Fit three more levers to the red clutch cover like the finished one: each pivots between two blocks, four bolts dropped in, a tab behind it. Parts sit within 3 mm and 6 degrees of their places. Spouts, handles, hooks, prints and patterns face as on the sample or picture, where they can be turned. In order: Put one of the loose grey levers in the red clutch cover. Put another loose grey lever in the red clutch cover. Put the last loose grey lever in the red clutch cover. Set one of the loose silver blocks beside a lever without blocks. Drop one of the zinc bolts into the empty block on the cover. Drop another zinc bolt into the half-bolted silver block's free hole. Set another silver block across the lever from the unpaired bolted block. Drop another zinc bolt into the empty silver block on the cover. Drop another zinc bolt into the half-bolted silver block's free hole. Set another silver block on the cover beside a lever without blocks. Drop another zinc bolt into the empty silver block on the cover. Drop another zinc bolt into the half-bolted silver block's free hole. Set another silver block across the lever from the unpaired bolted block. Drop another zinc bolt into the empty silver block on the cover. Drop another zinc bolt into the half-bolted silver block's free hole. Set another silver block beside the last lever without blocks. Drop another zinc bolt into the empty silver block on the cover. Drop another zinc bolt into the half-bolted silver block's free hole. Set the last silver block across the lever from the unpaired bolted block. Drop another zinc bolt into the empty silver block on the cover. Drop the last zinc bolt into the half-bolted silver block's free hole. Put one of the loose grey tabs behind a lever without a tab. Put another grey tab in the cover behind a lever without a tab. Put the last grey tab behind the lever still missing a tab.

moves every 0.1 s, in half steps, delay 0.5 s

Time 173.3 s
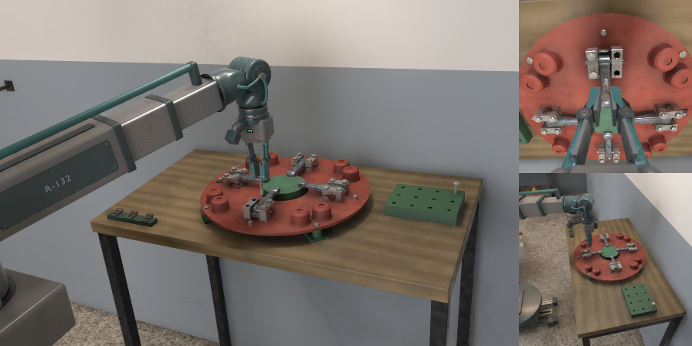C523 R487627542500600500411501545012e469573526

R501506498501500498500
R501510498
R501518498
R500522500501500498500
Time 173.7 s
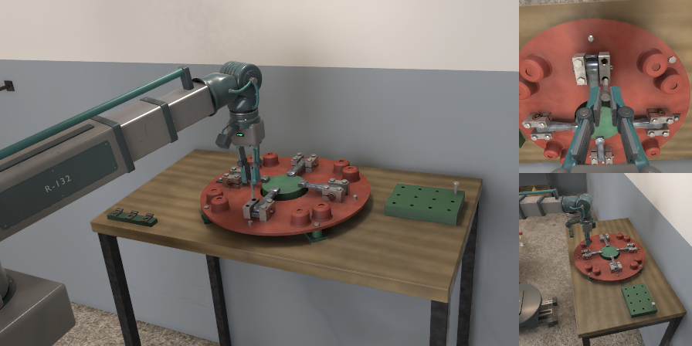C523 R484629543500600500411500545012e466575526

R500530500
R500536500
R500540500
R500542500
R500536500
